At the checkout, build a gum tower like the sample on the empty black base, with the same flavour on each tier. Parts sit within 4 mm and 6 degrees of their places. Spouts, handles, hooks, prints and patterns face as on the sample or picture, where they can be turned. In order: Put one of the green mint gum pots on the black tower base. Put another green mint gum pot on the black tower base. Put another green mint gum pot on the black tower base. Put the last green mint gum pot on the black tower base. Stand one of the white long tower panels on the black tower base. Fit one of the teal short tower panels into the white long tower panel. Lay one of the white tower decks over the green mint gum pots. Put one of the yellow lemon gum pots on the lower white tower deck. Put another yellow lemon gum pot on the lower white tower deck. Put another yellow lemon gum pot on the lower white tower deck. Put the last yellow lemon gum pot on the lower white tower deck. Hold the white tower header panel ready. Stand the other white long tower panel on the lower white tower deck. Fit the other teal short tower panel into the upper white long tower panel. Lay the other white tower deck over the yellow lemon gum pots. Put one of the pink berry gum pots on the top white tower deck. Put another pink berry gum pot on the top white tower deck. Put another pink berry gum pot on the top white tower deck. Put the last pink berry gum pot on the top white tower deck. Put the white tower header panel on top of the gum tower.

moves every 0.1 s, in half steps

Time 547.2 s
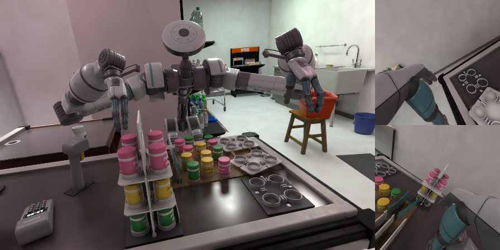C518 R436558446500600500521500402119t521486652i530630654m506630655e341561516 L602551443500600500480500598119t522514652i530370654m506370654e653556549

hold
R500496500 L500496500
R500486500e497480504 L500484500e492502493
R501470502e495462507 L498470501e487498488
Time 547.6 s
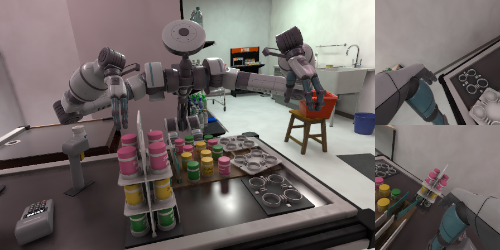C518 R436556446500600500521500402119t521486652i530630654m506630655e341560516 L602549443500600500480500598119t522514652i530370654m506370654e653556549

R499456503e495450507 L498458501e485488487
R499450503e501452502 L501450502e485480487
R500444500e502450499 L500442500e484472486
R501446497e502450499 L500444500499500498500e487466491
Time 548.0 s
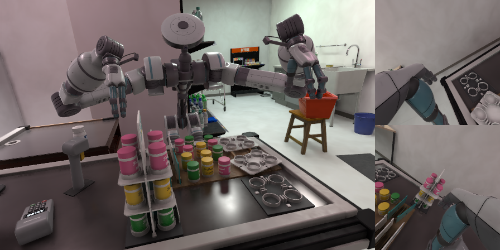C518 R436545446500600500521500402119t521486652i530630654m506630655e341549516 L602538443500600500480500598119t522514652i530370654m506370654e650552546

R499448498497500499500e501452502 L500450500e490464494
R500456500e500458504 L500456500e491468496
R501458502e500456504 L500458500e491468496
R500458500e501454502 L500456500e492466497
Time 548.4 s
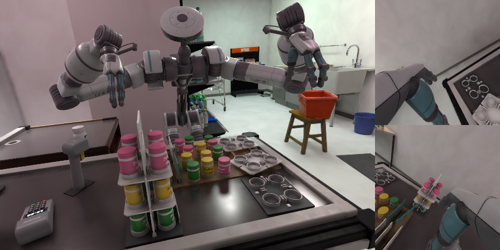C518 R436535446500600499521499402119t521486652i530630654m506630655e341540517 L602528443501600499480501598119t522514652i530370654m506370654e648545544

R500458500e499456503 L500458500e493466499
R500460500e501458502 L500462500e493468499
R500460500e501458502 L500462500e492470497
R500462500e501460502 L500462500e492470497
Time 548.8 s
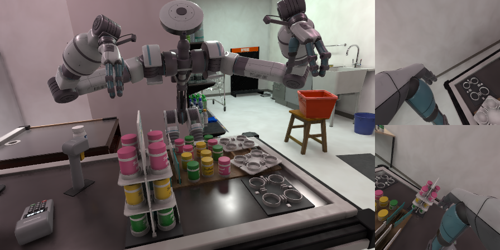C518 R436527446500600499521499402119t521486652i530630654m506630655e341531517 L602520443501600499480501598119t522514652i530370654m506370654e646538544

R500464500e500460504 L500466500e491472500
R499462498e500456504 L500462500e488470499
R499464498e499454507 L499464498e488470499
R500474500503500501500e496456511 L499474498e488476504
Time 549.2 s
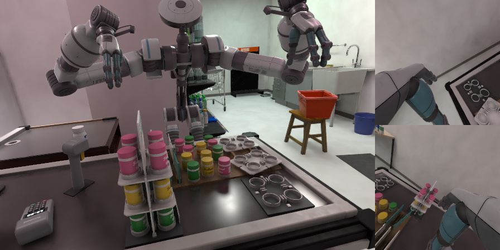C518 R436519446500600499521499402119t521486652i530630654m506630655e341522518 L602512443501600499480501598119t522514652i530370654m506370654e644532543

Re496470511 L499492498501500502500e488490504
R500500500 L502502499e491502500
hold
hold
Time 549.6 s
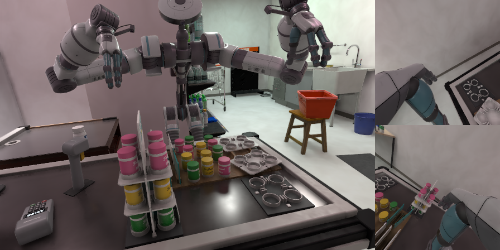C518 R436519446500600500521501402119t521486652i530630654m506630655e341519520 L603513443500600500480500598119t522514652i530370654m506370654e642532544

hold
R500496500
L498498501e507486505
Le521464516
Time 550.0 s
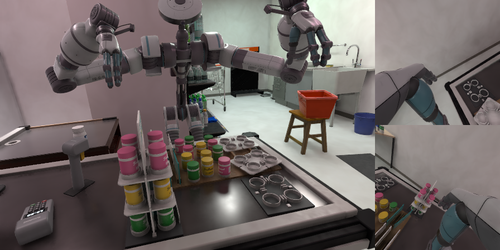C518 R436519446500600500521500402119t521486652i530630654m506630655e341519519 L602512443500600500480500598119t522514652i530370654m506370654e643531544

Le530448525
Le538434535
Le551408548
L506494504500498500500e539422541
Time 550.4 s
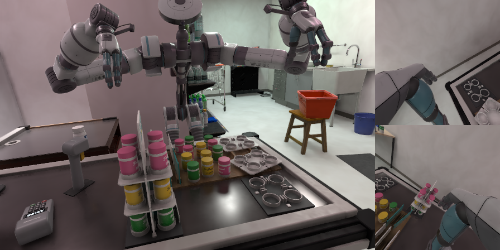C518 R436519446500600500521500402119t521486652i530630654m506630655e341519519 L602512443501600500480500598119t522514652i530370654m506370654e649520550

Le522448527
Le521448528
Le517450525
Le517450525
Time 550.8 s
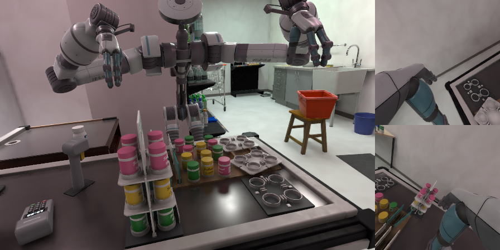C518 R436519446500600500521500402119t521486652i530630654m506630655e341518519 L602512443500600500479500598119t522514652i530370654m506370654e653509555

Le514450524
Le510454520
Le507450519
Le507452519
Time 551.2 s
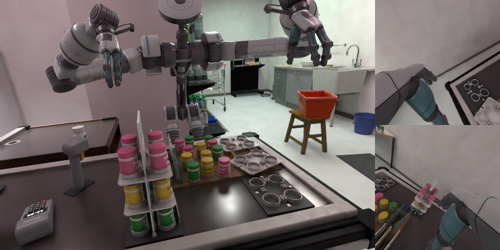C518 R436519446500600500521500402119t521486652i530630654m506630655e341518520 L602512443500600500479500598119t522514652i530370654m506370654e655499559

Le507456519
Le507460519
Le504456516
Le504458516
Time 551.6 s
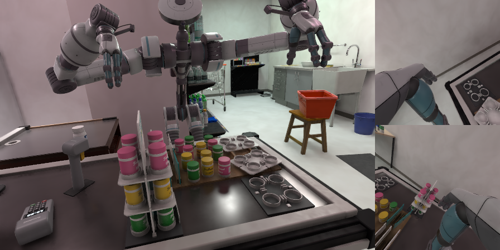C518 R436519446500600500521500402119t521486652i530630654m506630655e341519519 L602512443500600500479500598119t522514652i530370654m506370654e656490563

Re497494504 Le501454515
Re499494503 Le500458513
Le498456514
Le498460514
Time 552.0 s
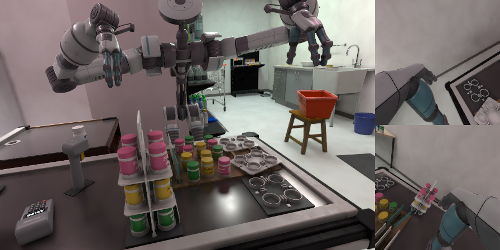C518 R436519446500600500521500402119t521486652i530630654m506630655e341518519 L602512443500600500479500598119t522514652i530370654m506370654e656481565

Le496460511
Re500500500
L500498500e497482504
Le499494503
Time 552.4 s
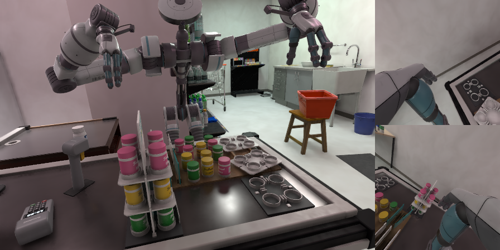C518 R436519446500600500521501402119t521486652i530630654m506630655e341519519 L602513443500600500479500598119t522514652i530370654m506370654e655476567

hold
hold
R500496500 L498500501
R505486502500494500500 L490508507t500497501i500503501m500504500
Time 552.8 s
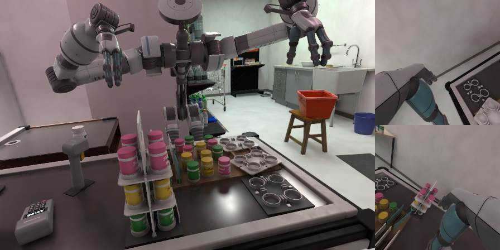C518 R436518446500600500521500402119t521486652i530630654m506630655e341518519 L602512443500600500479500598119t522514652i530370654m506370654e655475567

R513472504500486500500 L479520515500502500500t500493501i500507501m500507500
R526446507500470500500 L458538528500510500500t500490501i500510501m500510500
R534426510500456500500 L437558540500518500500t500489500i500510500m500511500
R537420511500452500500 L422572550500528500500t500490500i500510500m500511500e510522515
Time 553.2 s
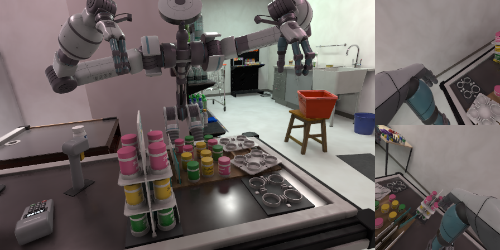C518 R442507448499600500544500410119t521486652i530630654m506630655e345518513 L592521450500600500488500599099t522501653i530383655m506382654e656478569

R531430509500456500500 L412580557500538500500t500490500i500510500m500511500e511524517
R523450506502470499500 L408584562500542500500t500490500i500510500m500511500e508526512
R513472504502486499500 L406586563501542502500t500489500i500511500m500511500
R505486502 L405584561501544502500t500488500i500511500m500511500
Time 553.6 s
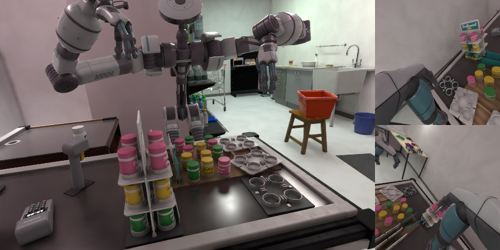C518 R446497449500600500559500420119t521486652i530630654m506630655e351516506 L573538462501600499517500599072t522489653i530396655m506396654e658483571

L405584561501544502500t500489500i500511500m500511500
R500500500500500500500 L405584561501544502500t500497500i500504500m500505500e499524485
L405586561501542502500t500498500i500504500m500504500e494522474
L405584561501542502500t500498500e489524465
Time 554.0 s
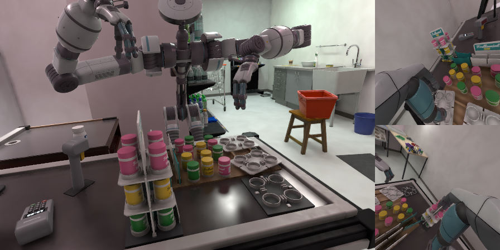C518 R446497449499600500559500420119t521486652i530630654m506630655e351516505 L553556474501600499546500589058t522482653i530404655m506404654e657489567

R499500498 L405586561501544502500t500496500e485532456
L406584558501544502500t500496500i500504500m500502500e481532449
L407590560501542502500t499500500i500500499m499500500e478538444
L412582557501540502500t499500500i500499500m500499500e476536443
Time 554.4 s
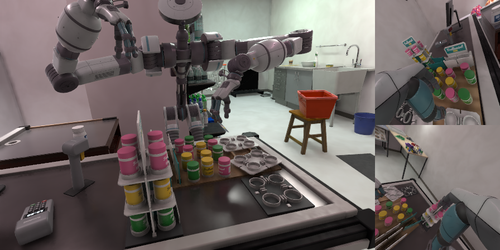C518 R446497449499600500559500420119t521486652i530630654m506630655e351516505 L536571485501600499568500573052t522479653i530407655m506406654e654495556

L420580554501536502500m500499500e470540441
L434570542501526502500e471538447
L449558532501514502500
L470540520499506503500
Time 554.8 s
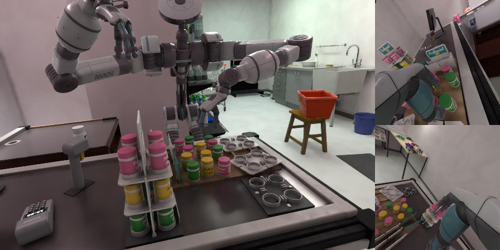C518 R446497449499600500559500420119t521486652i530630654m506630655e351516505 L521587494500600500581500559054t521479653i530405655m506405654e648503545

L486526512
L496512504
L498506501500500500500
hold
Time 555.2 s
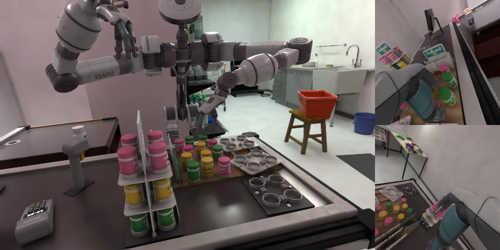C518 R446497449499600500559500420119t521486652i530630654m506630655e351516505 L520590495500600499581501558054t521479653i530405655m506405654e647506544

hold
hold
hold
L492494502500494500500
L481488503502486499500
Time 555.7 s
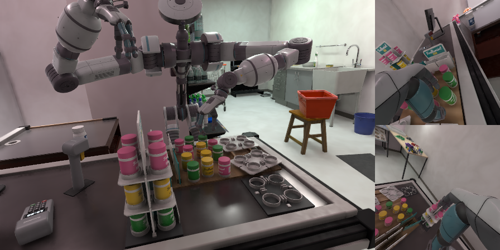C518 R446497449499600500559500420119t521486652i530630654m506630655e351516505 L520589495500600499580501560054t521479653i530405655m506405654e647507544

L469488505502478499500
L466492504500472500500
L473500505498478501500
L487508502498486501500
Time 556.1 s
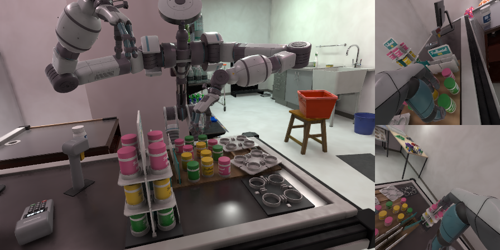C518 R446497449499600500559500420119t521486652i530630654m506630655e351516505 L514588496500600500569500572054t521479653i530405655m506405654e643512539

L496510502
hold
hold
hold
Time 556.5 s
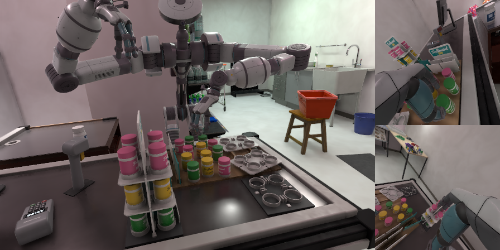C518 R446497449499600500559500420119t521486652i530630654m506630655e351516505 L513589496500600500568501574054t521479653i530405655m506405654e643514538

hold
L500514500e498500496
L501530502
L501542502
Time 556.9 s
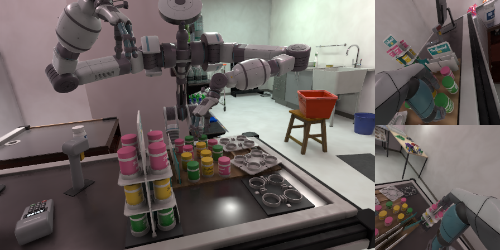C518 R446497449499600500559500420119t521486652i530630654m506630655e351516505 L513593496500600500568500574054t521479653i530405655m506405654e643515538

L501544502
L502540499
L500530500
hold
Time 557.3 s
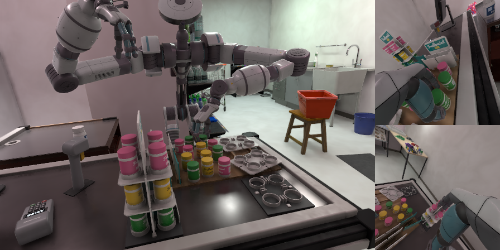C518 R446497449499600500559500420119t521486652i530630654m506630655e351516505 L513600496500600500568500574054t521479653i530405655m506405654e642520539

L500504500
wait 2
Lt500498500i500503500m500502500
Lt500494500i500506500m500505500
Lt500491500i500509500m500508500
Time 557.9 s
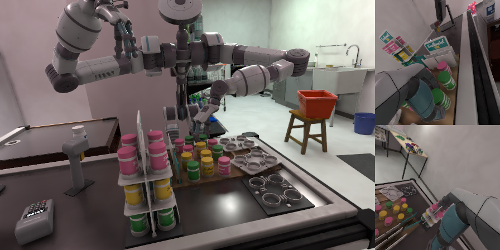C518 R446497449500600500559500420119t521486652i530630654m506630655e351516505 L513600496500600500568501574050t521477653i530408655m506407654e642521539

Lt500489500i500510500m500510500
Lt500493500m500511500
L500500500502500499500t501499499i500503499m500499500
Lt501495498i500504498m500498499
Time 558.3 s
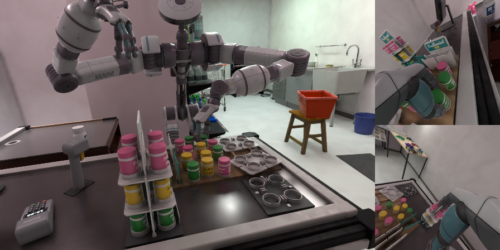C518 R446497449500600500559500420119t521486652i530630654m506630655e351516505 L513600496500600500568500574040t521474654i530413655m506415655e642521539

hold
L500498500t501493499i500505499m500501499
L500488500m500502500
L500472500500502500500
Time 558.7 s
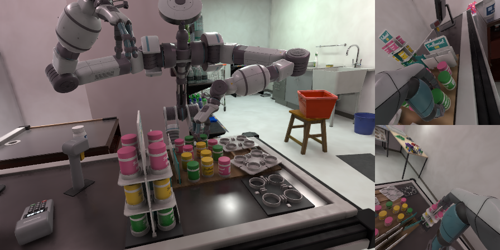C518 R446497449499600500559500420119t521486652i530630654m506630655e351516505 L513599496500600500568500574040t521473653i530413655m506413654e642520538

L503444496500508500500t500493499i500507499e505450497
L508420489500516500500e513426503
L521404474500528500500e517400512
L531406460500538500500e518390518
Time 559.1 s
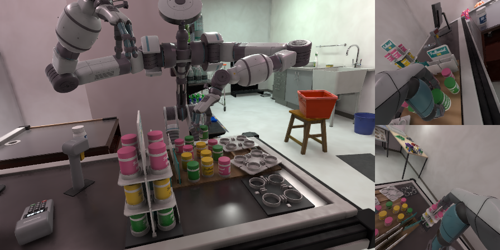C518 R446497449500600500559500420119t521486652i530630654m506630655e351516505 L515585494500600500576500565039t521473653i530413655m506414655e644507539

L543420443500542500500e512402519
L551442432502542499500
L556466425503540501500
L557486422501540502500e505520506
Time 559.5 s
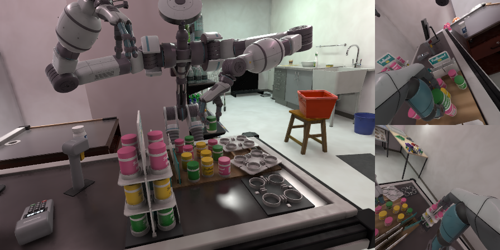C518 R446497449500600500559500420119t521486652i530630654m506630655e351516505 L525572481500600500591500540039t521473653i530413655m506414655e646492543

L561500420501540502500e501550497
L567514415500544500500
L571522406500548500500
L573528401499552498500e467538452
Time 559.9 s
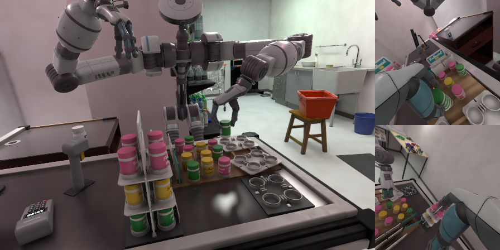C518 R446497449499600500559500420119t521486652i530630654m506630655e351516505 L539574464499600500599501510039t521473653i530413655m506414655e645502540

L575530400501552497500e453532438
L577532399501552497500e445528431
R500500500 L577532399499554498500e432526422
L575538400499554498500e421524419
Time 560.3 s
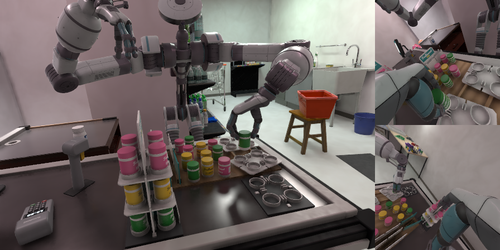C518 R446497449499600500559501420119t521486652i530630654m506630655e351516505 L555580444498600501596502473039t521473653i530413655m506414655e634509527

L575534400498552496500t502493499i499506499m500502499e410518413
L570542407499548494500e402520417
L563540415499542494500e398514421
L549538433499528494500e412506437
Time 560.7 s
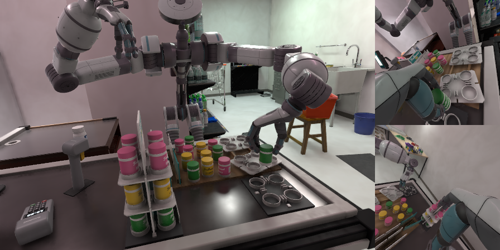C518 R446497449499600500559501420119t521486652i530630654m506630655e351515505 L570588425498600501581502442039t522473653i530413655m506414654e615514510

L538536452497516495500e432506454
L524530472
L512520487
L505514497
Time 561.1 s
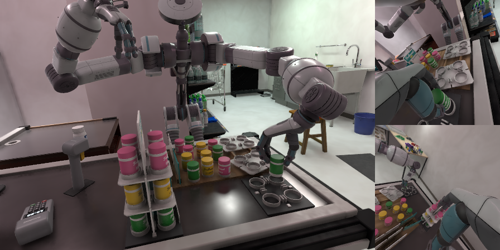C518 R446497449499600500559500420119t521486652i530630654m506630655e351516505 L575593418498600500577502437039t522473653i530413655m506414654e606516503

hold
L499500498
hold
hold
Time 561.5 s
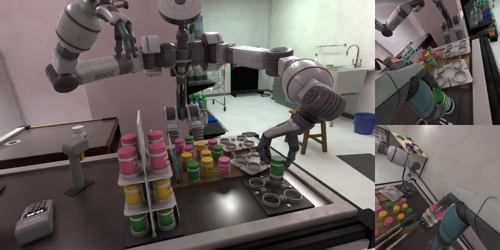C518 R446497449500600500559500420119t521486652i530630654m506630655e351516505 L575595418500600500577500437039t522473653i530413655m506414654e605516503

hold
L499508498502502499500
L498514496504502500500t500493499
L496522497
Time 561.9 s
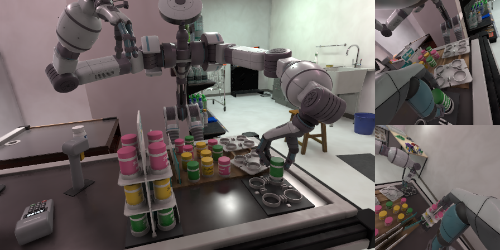C518 R446497449499600500559500420119t521486652i530630654m506630655e351516505 L575597418500600502577501436039t522473653i530413655m506414654e603517502

L498522496
L499520498
L502514499
L503508501
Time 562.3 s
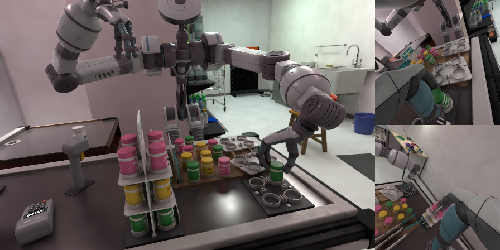C518 R446497449499600500559500420119t521486652i530630654m506630655e351516505 L575600417500600502577501436039t521473653i530413655m506414654e601520501

hold
L500502500
hold
L500500500t500495499i500505499
Lt500498500i500502500m500501500
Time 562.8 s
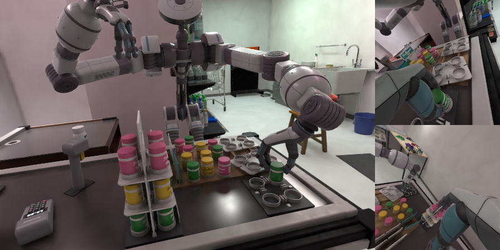C518 R446497449500600500559500420119t521486652i530630654m506630655e351516505 L575601417500600502577501436039t521473653i530413655m506414654e601520501

L500498500t500501500i500499500m500499500
hold
Lt500501500i500499500m500498500
Li500499500
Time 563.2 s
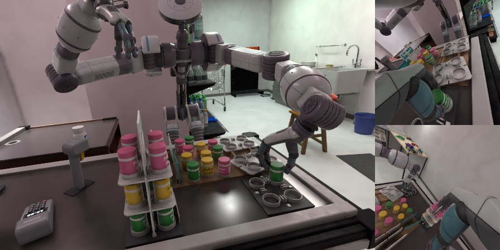C518 R446497449500600500559500420119t521486652i530630654m506630655e351516505 L575600417500600502577501436042t521475653i530412655m505413654e601520501

Lt500503500i500497500m500497500
Lt500505500i500493500m500494500
L500498500t500504500i500494500m500494500
L500486500t500501500
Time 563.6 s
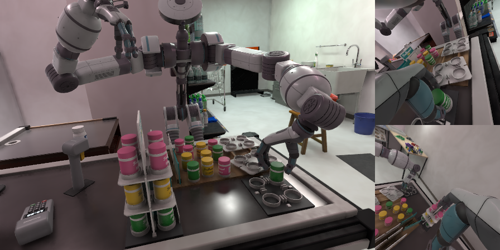C518 R446497449500600500559500420119t521486652i530630654m506630655e351516505 L575600417500600502577501436052t521479653i530406655m505407654e601520501

L501470502i500500499
L496456506
L485450514e528466511
L460454536500498500500e550466524
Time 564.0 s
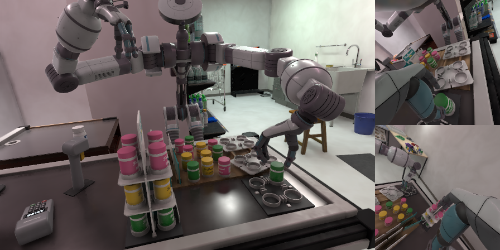C518 R446497449500600500559500420119t521486652i530630654m506630655e351516505 L574593419500600501577501436053t521479653i530406654m505406654e605515503

L435464562500494500500e569472539
L413480586501490502500e575486547
L404480593501490502500e563486545
L399490598501490502500e552494541
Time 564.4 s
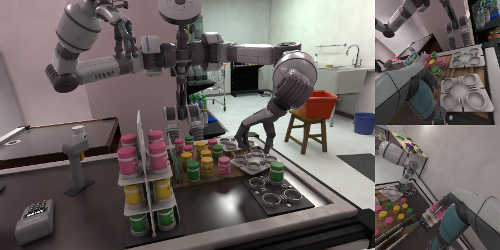C518 R446497449500600500559500420119t521486652i530630654m506630655e351516505 L558587434501600501580500440053t521478653i530406654m505406654e619510512

L398492596499488503500e542496535
L402498594502488504500e531500527
L407498587502490504500e520500517
L422504573502492504500e513504512
